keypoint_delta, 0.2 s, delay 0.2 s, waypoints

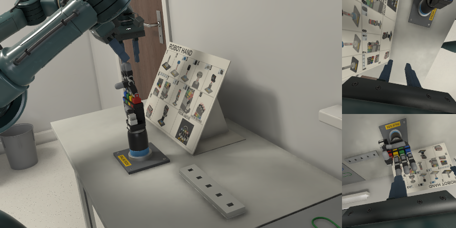R -154 245 1116, 45 87 21, -41 -1 91, 0. L -168 312 1368, 0 100 0, -91 1 -42, 34. Base. Camera 567, -4 36 93, 99 10 0

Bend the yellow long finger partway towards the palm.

R480517491501499502501499502 L499500500502500500502500500 B499500500
